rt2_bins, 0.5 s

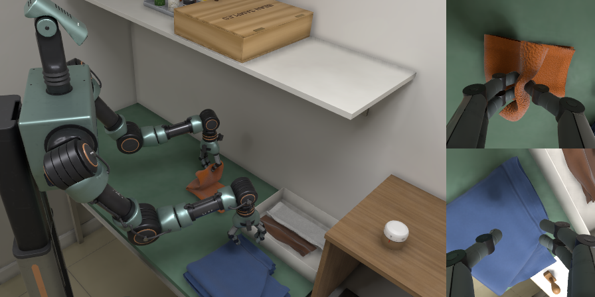R 574 -171 153, 14 6 -99, 99 -8 14, 50, tips 0 -34 145, 12 33 147, -12 33 146. L 556 273 126, 4 -2 -100, 57 -82 4, 5, tips 0 13 145, 12 -9 147, -12 -10 147. Base. Camera 183 -1107 1243, 24 78 -58, 96 -27 4

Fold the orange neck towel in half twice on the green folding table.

0 128 128 128 128 128 128 153 128 128 128 128 128 128 128 128 128 128 127 129 126 129 132 255 128 128 128 128 128 128 128 128 128 128 128 128
